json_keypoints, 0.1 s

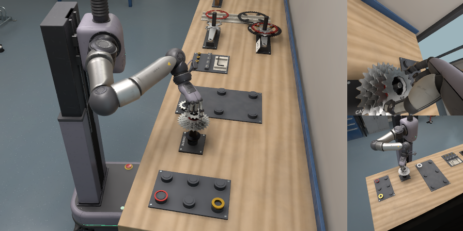R 406 -313 145, 1 -1 -100, 57 -82 1, 43, tips 13 2 104, 13 78 106, 5 37 54, -8 36 48. Base. Camera 342 -1313 916, -1 79 -62, 100 1 0
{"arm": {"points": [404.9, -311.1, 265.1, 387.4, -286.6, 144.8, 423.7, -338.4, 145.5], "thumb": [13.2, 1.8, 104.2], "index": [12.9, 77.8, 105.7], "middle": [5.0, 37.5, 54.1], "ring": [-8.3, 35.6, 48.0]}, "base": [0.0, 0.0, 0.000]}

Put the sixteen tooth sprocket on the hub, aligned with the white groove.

{"arm": {"points": [403.7, -310.7, 263.7, 391.5, -292.7, 143.3, 419.3, -332.4, 144.2], "thumb": [13.6, 8.4, 104.5], "index": [13.1, 71.1, 106.4], "ring": [-8.3, 35.6, 47.9]}, "base": [-0.2, -0.1, 0.000]}
